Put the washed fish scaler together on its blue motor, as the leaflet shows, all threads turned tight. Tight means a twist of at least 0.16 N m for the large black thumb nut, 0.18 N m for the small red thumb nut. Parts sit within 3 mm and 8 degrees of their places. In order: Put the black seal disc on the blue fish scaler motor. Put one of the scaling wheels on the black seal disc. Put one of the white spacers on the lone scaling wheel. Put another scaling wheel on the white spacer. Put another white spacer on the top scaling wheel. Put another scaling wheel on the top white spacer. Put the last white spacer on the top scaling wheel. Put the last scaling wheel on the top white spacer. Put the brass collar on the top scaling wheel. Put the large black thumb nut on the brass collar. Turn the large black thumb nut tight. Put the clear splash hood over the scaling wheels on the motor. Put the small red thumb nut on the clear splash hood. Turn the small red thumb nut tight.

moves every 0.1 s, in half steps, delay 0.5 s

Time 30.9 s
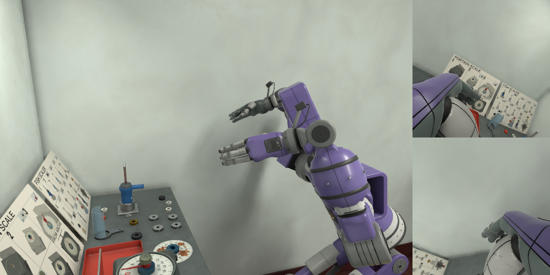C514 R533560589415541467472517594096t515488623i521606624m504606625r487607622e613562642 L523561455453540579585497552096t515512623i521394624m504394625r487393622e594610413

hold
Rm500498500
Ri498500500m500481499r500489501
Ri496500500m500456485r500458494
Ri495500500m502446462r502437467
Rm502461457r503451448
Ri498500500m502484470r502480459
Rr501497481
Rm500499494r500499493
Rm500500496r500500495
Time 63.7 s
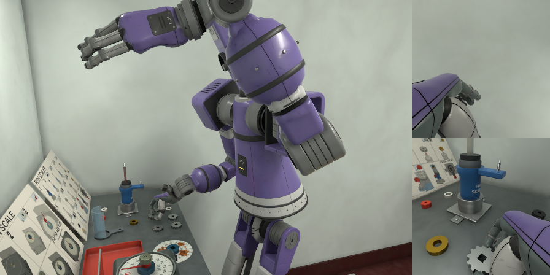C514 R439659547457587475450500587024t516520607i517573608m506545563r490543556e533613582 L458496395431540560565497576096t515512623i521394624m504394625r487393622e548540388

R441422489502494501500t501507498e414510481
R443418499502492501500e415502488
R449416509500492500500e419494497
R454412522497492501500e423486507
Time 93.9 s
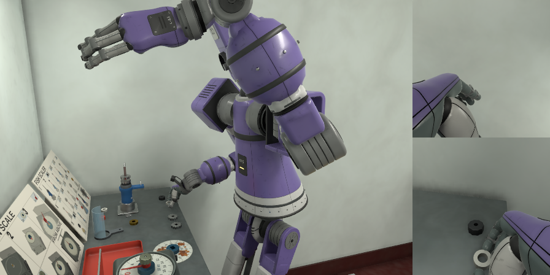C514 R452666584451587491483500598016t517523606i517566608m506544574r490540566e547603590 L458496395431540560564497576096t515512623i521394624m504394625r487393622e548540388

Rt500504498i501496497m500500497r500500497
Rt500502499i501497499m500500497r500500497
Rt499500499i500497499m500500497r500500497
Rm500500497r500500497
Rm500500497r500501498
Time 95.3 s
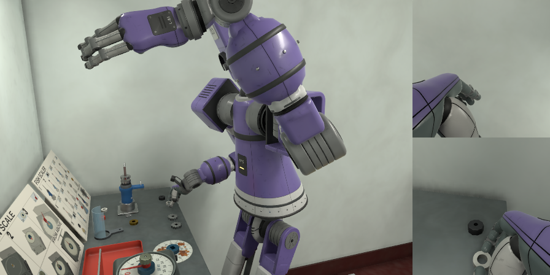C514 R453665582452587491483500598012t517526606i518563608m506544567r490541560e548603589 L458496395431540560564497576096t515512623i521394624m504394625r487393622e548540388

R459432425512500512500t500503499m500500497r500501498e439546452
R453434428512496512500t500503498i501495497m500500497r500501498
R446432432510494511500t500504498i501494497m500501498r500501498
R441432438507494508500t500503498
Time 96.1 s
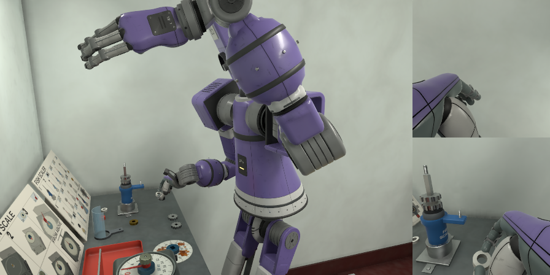C514 R442636550439579503483483597011t518528606i518564608m506544564r490543557e529617574 L458496395431540560564497576096t515512623i521394624m504394625r487393622e548540388

R424424501492480489500m500499503e413494469
R427426527491480487500t500502499i501497498e419488483
R434432553491480487500t500503499i500496498m500501500e430486484
R452452577491480487500m500501498r500500499e452486508
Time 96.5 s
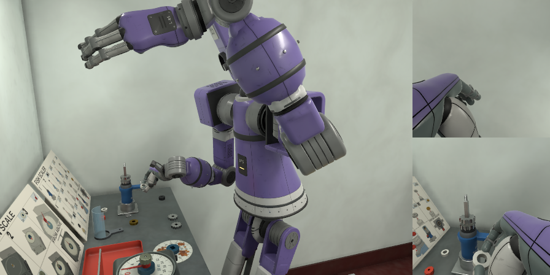C514 R429623541438579501477481595012t518527606i518563608m506545563r490543556e510622564 L458496395431540560564497576096t515512623i521394624m504394625r487393622e548540388

R467470595491482487500t500503499i501495498r500501498
R483494605494486490500t500503498i501494497m500500498
R492518598496492494500t500502498
R499530571t499503498
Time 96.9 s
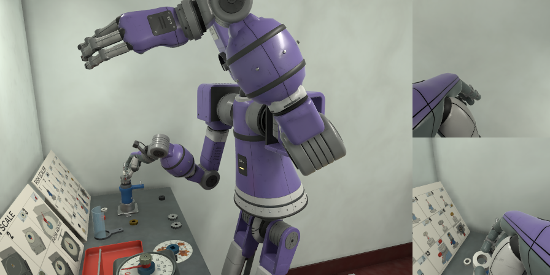C514 R412605544448584486461490591012t517527606i518563608m506544566r490542558e493619559 L458496395431540560565497576096t515512623i521394624m504394625r487393622e548540388

R501526534
R500516513t499502499
Rt499500499i501496498
Rt499499499m500499502r500499501
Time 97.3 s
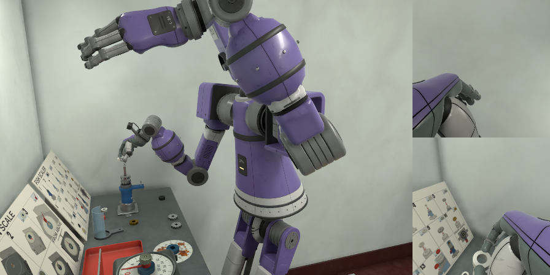C514 R407603562456587477451498587012t518528607i518564608m506545563r490543556e491617567 L458496395431540560565497576096t515512623i521394624m504394625r487393622e548540388

Rr500499502
Ri500497499m500499503
R501504498r500499502
R501508498498500499500
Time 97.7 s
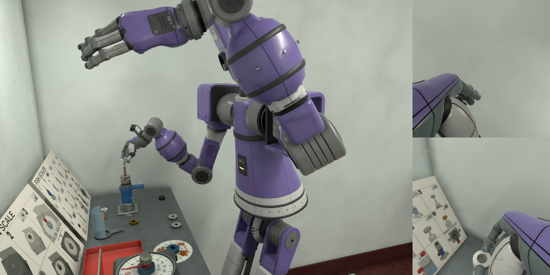C514 R407607569457587476450499587012t518528607i518564608m506545563r490543556e494618569 L458496395431540560564497576096t515512623i521394624m504394625r487393622e548540388

R501510498
R500510500
R500512500
R500512500
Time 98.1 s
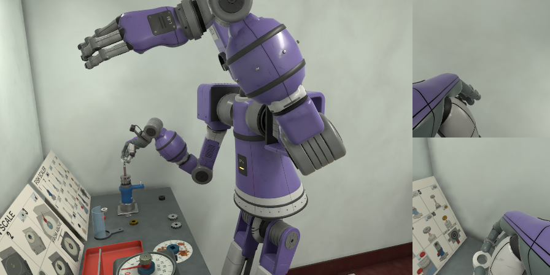C514 R407607569457587477451499587012t517526606i518563607m506544566r490542558e495618569 L458496395431540560564497576096t515512623i521394624m504394625r487393622e548540388

R500510500
R500510500
R500512500
R500512500
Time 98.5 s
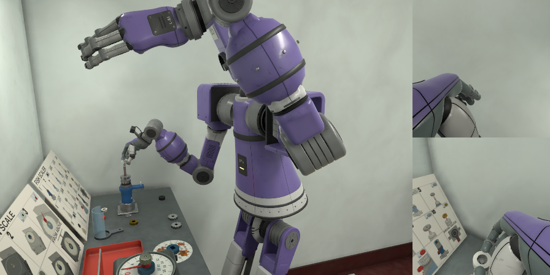C514 R407609569457587476450500587012t517526606i518563607m506544566r490542559e496619568 L458496395431540560564497576096t515512623i521394624m504394625r487393622e548540388

R500512500
R500510500
R500508500
Re505500507
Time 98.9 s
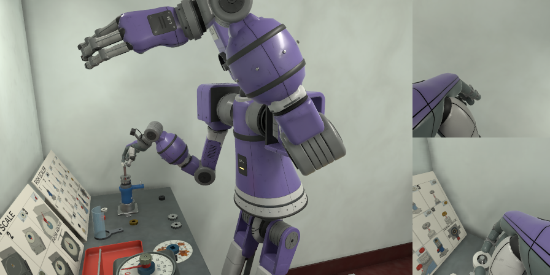C514 R407612569457587476450500587012t517526606i518563607m506544566r490542559e498619568 L458496395431540560564497576096t515512623i521394624m504394625r487393622e548540388

hold
hold
hold
R500514500
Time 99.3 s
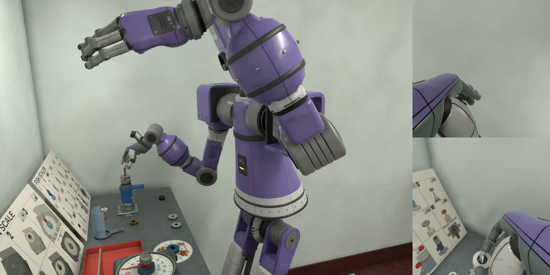C514 R407614569457587476450500587012t517526606i518563607m506544566r490542559e499620568 L458496395431540560564497576096t515512623i521394624m504394625r487393622e548540388

R500528500
R500540500
R499542502
R500532500e521502508
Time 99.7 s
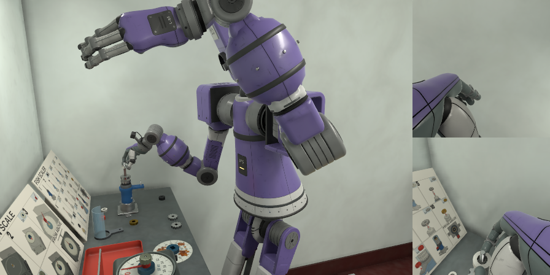C514 R407614569457587476450499587012t517526606i518563607m506544566r490542559e500619569 L458496395431540560565497576096t515512623i521394624m504394625r487393622e548540388

R500516500e512498517
R500508500e505498513
R500502500497500501500
hold
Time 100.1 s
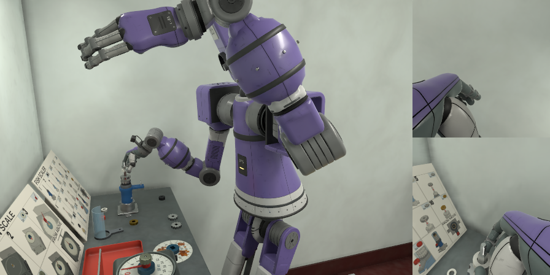C514 R407621569457587476450500587012t517526606i518563607m506544566r490542559e504620568 L458496395431540560564497576096t515512623i521394624m504394625r487393622e548540388

R500502500500500500500t500502500
Rt500501500i500498500
R500500500t500500499i500499500
Rt500499500i500501500
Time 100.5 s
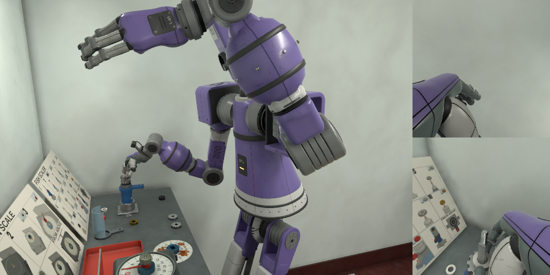C514 R407624569457587476451500587012t517526606i518563607m506544566r490542559e506620570 L458496395431540560564497576096t515512623i521394624m504394625r487393622e548540388

Rt500498500
R502498501t500497500i500502500
R511494505t499497501i499503500
R523492511500502500500t499495500i499507500m500500501r500500501
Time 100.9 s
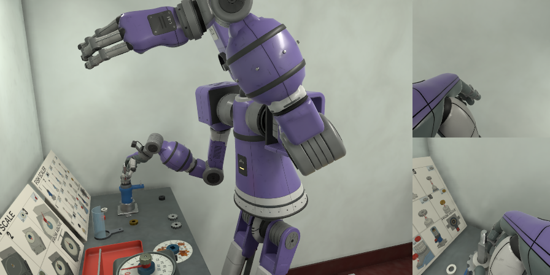C514 R407624569457587475450500587012t518527606i518563608m506544566r490542559e506620570 L458496395431540560564497576096t515512623i521394624m504394625r487393622e548540388

R548490521507510503500t498490503i499513500m500500504r500499504e545496522
R572494526515520505500i498511501m500500506r500499505e571492532
R579510511519524507500t499496501i499507501m500500505r500499504e579488529
R576528490520526510500m500500504r500500503e574486522
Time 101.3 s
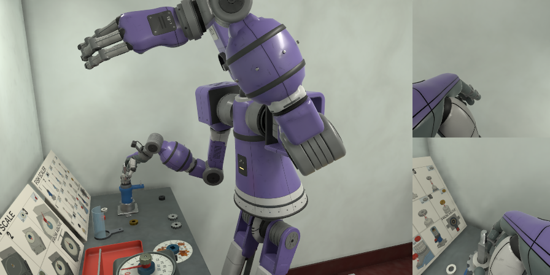C514 R408624569457587475450500587015t518524606i518565608m506544566r490542559e506620570 L458496395431540560564497576096t515512623i521394624m504394625r487393622e548540388

R571544472520524510500r500500502e564484524
R573550460516518508500e553482519
R572554453509504504500e548476530
R567554453502490501500e551472532
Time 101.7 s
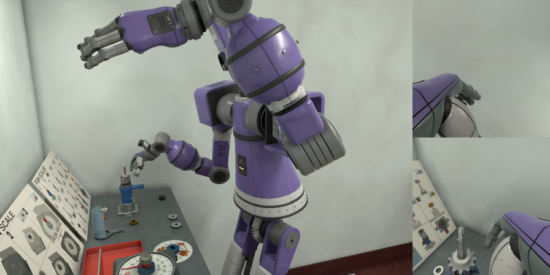C514 R419622574452587486459492591031t516514609i516578608m506544571r490540563e519618575 L458496395431540560565497576096t515512623i521394624m504394625r487393622e548540388

R557552456495478496500e551468532
R548546461490470493500e555464529
R538540467486466491500e545462531
R533538474486466489500e531460542
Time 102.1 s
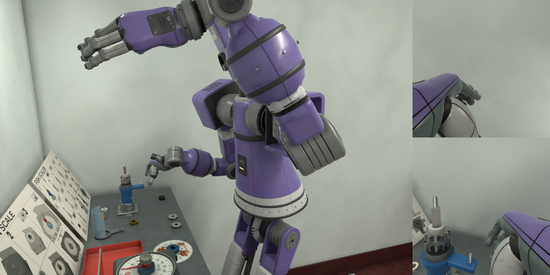C514 R435631568446584505474478594032t515515608i516579609m506543574r490540566e532614581 L458496395431540560564497576096t515512623i521394624m504394625r487393622e548540388

R527536475486468489500e517460553
R529538476486468491500e508458553
R537546478486470491500
R541546480488472492500
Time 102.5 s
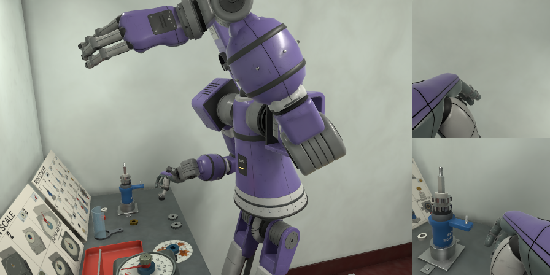C514 R446642559448585493458482589032t515515608i516579609m506544574r490540566e543607587 L458496395431540560565497576096t515512623i521394624m504394625r487393622e548540388

R540540482492482494500
R533530483
R519516489
hold
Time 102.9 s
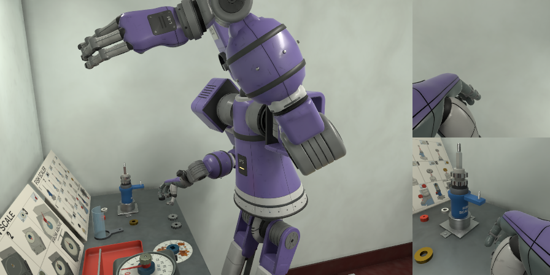C514 R453650553459587473437494578032t515515608i516579609m506544574r490540566e545599597 L458496395431540560565497576096t515512623i521394624m504394625r487393622e548540388

R500500500
hold
hold
hold
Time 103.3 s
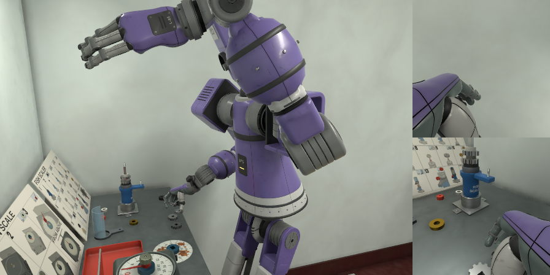C514 R461658548465587465429500571032t515515608i516579609m506544574r490540566e549596597 L458496395431540560564497576096t515512623i521394624m504394625r487393622e548540388

R500516500
R500532500
R500534500e492510494
R500526500e494508495
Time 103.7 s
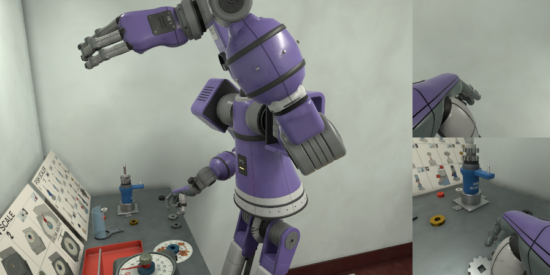C514 R461658548465587465429500571032t515515608i516579609m506544574r490540566e549596597 L458496395431540560564497576096t515512623i521394624m504394625r487393622e548540388

R500516500e496504498
R500510500e501502498
hold
hold
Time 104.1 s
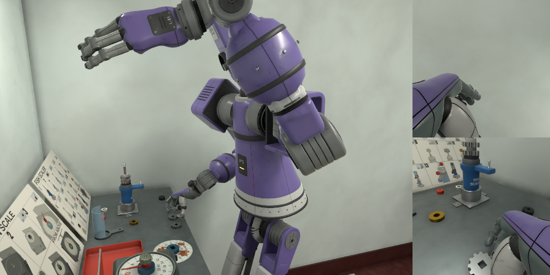C514 R461664548465587465429500571032t515515608i516579609m506544574r490540566e549598596 L458496395431540560564497576096t515512623i521394624m504394625r487393622e548540388

Rt500499501
hold
Rt500502499i500497499
Rt500505499i500495499
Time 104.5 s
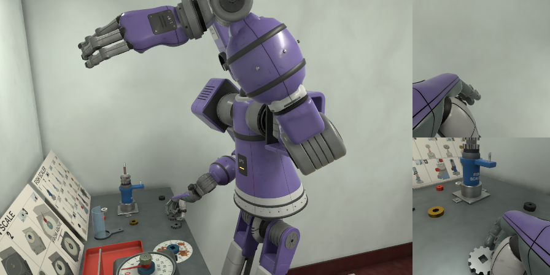C514 R461665548465587465429500571031t516515608i516579609m506544574r490540566e548598595 L458496395431540560565497576096t515512623i521394624m504394625r487393622e548540388

R500504500
Rt500504499i500495500
Rt500500499i501495500
Rt500500499i500499499
Rt500503499i500497498m500500499r500500499
Rt501507499i501495498m500500497r500500497
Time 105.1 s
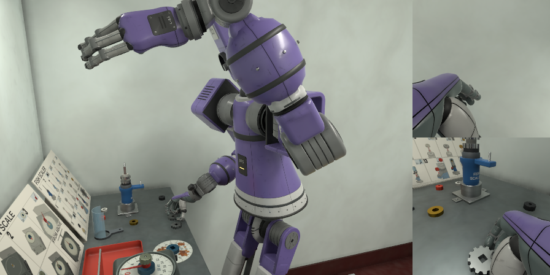C514 R461665549465587465429500571026t516518607i516575608m506543574r490540566e548598595 L458496395431540560564497576096t515512623i521394624m504394625r487393622e548540388

Rm500500497
Rm500500497r500500497
R500502500t500503500i500497500m500500497r500500497
Rt500502500i500498500m500500497
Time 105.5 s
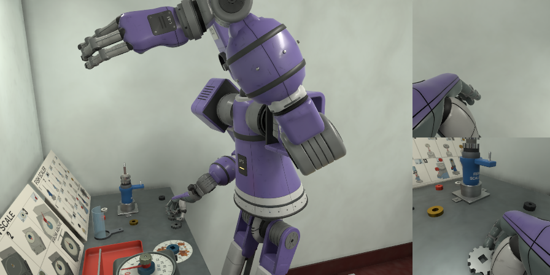C514 R461666549465587465429500571025t516518606i516573608m506543573r490540566e548598595 L458496395431540560564497576096t515512623i521394624m504394625r487393622e548540388

Rm500500497r500501497
Rt500503499i501496499
Rt500504499m500501498r500501498
Ri501495499m500501498r500501498
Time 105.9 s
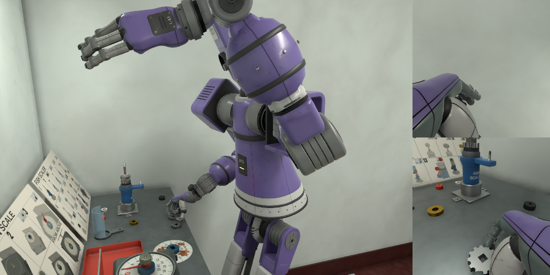C514 R461666548465587465429500571024t517520606i517573607m506544569r490540562e548598595 L458496395431540560564497576096t515512623i521394624m504394625r487393622e548540388

Rt499505499i500494498m500501498
R498500499m500500498r500501498
R493490497t500506499
R485474490m500500499
R467448477504502500500t500504499i500496499
R449426467510504498500t500502499i500497499m500500501r500500501e454540480
R440418460514504498500e436554467
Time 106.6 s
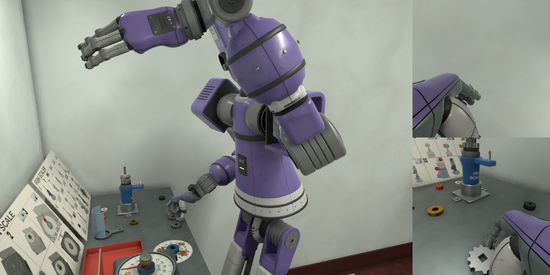C514 R461666548465587465429500571024t517520606i517573607m506545564r490542557e548598595 L458496395431540560564497576096t515512623i521394624m504394625r487393622e548540388

R433420459518504500500t500503499i500496499
R430424462518506500500t501504499i501495499
R429424463518506500500i501494499m500500499r500500499
R428424470514504498500t500505499i501494498e396544434
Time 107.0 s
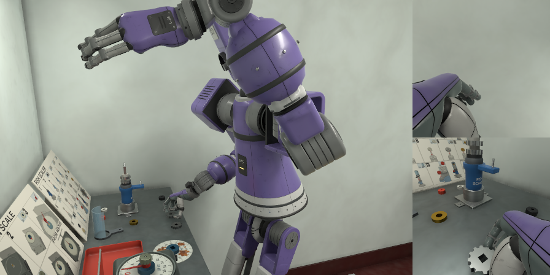C514 R456658545465588467430499572024t516520607i517573607m506545563r490543556e543603593 L458496395431540560564497576096t515512623i521394624m504394625r487393622e548540388

R427422476512500499500t500506499i501494498e391530445
R429420490e399514460
R432418503500494500500e407502473
R436416518493490501500e418492491
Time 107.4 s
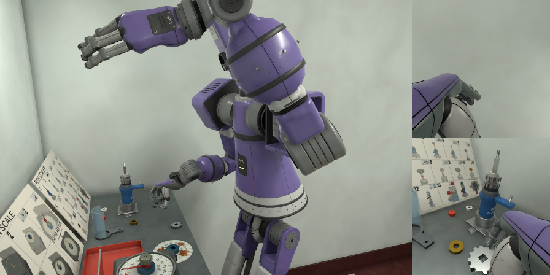C514 R440639537464591481433489574024t517520607i517573608m506545564r490543557e526616580 L458496395431540560564497576096t515512623i521394624m504394625r487393622e548540388

R440418533488488501500e427486505
R447422550487488500500e444480520
R453430566484486501500e458478531
R461446585482484500500
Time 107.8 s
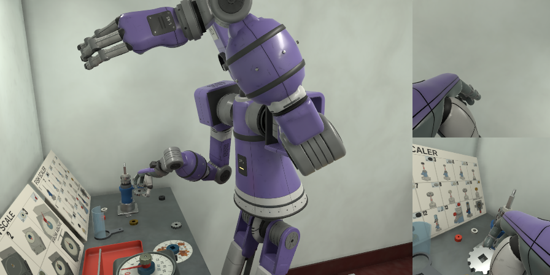C514 R425622534465593485432486572024t516520607i517573607m506545563r490543556e504620570 L458496395431540560564497576096t515512623i521394624m504394625r487393622e548540388

R471470597482486500500
R477492602486490502500
R485518595490494502500
R492526567
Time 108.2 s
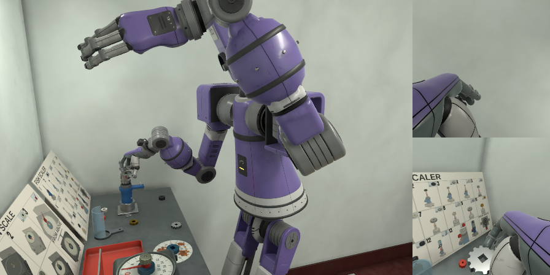C514 R414607542467591475427492568024t516520607i517573607m506545563r490543556e492616574 L458496395431540560565497576096t515512623i521394624m504394625r487393622e548540388

R497524534
R498516513
hold
hold
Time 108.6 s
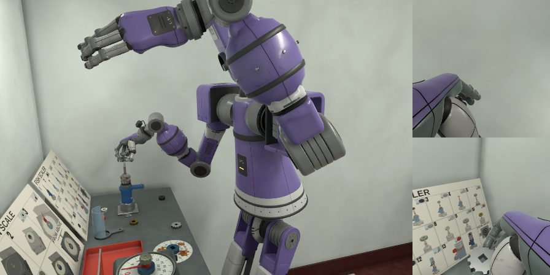C514 R408603562470587461421499561024t516520607i517573607m506545563r490543556e496614582 L458496395431540560565497576096t515512623i521394624m504394625r487393622e548540388

hold
hold
R498502499497500501500
R498506499
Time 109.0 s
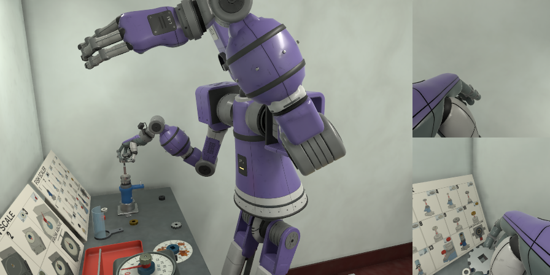C514 R407607569470587460420500560024t516520607i517573607m506545563r490543556e499614583 L458496395431540560564497576096t515512623i521394624m504394625r487393622e548540388

R500510500497500501500
R502512501
R500512500
R500510500
R501512498
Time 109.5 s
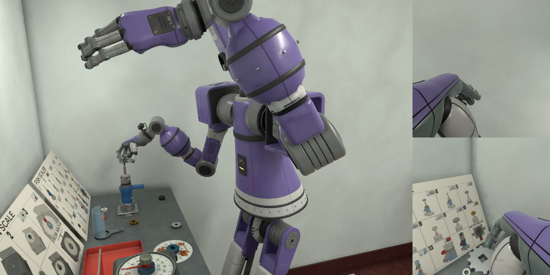C514 R407608568469586459420500560024t516520607i517573607m506545563r490543556e500615582 L458496395431540560564497576096t515512623i521394624m504394625r487393622e548540388

R500512500
R500512500
R500510500
R500510500
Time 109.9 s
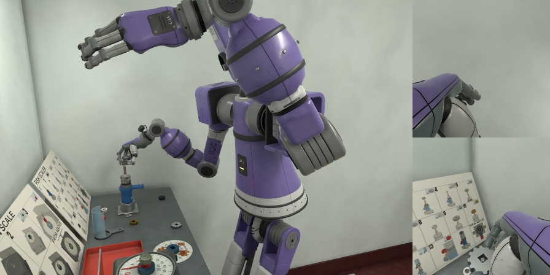C514 R407610568469586459420500560024t516520607i517573607m506545563r490543556e501615582 L458496395431540560564497576096t515512623i521394624m504394625r487393622e548540388

R500508500
R500506500
hold
hold
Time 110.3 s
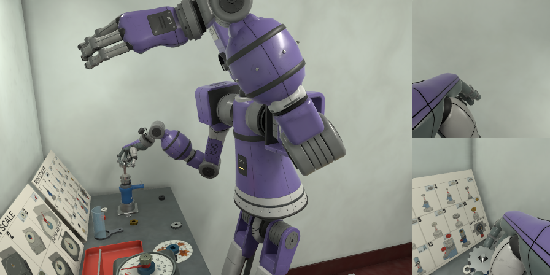C514 R407613568469586459420500560024t516520607i517573607m506545563r490543556e503616581 L458496395431540560564497576096t515512623i521394624m504394625r487393622e548540388

hold
R500510500
R500520500
R502530501
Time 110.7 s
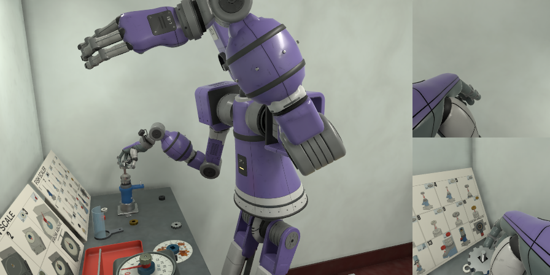C514 R407614568469586459420500560024t516520607i517573607m506545563r490543556e504616580 L458496395431540560564497576096t515512623i521394624m504394625r487393622e548540388

R502532501497500501500
R500524500
R500514500
hold
hold
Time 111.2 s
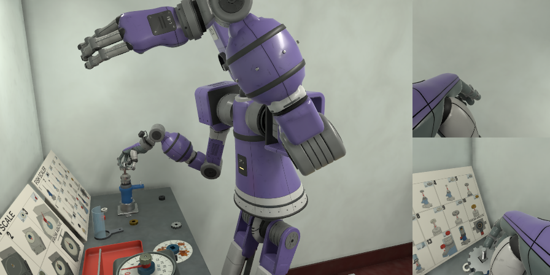C514 R407618568469586459420500560024t516520607i517573607m506545563r490543556e506617579 L458496395431540560564497576096t515512623i521394624m504394625r487393622e548540388

hold
Rt500503499i500497499
Rt499500500i500499500
Rt500499500i500501500
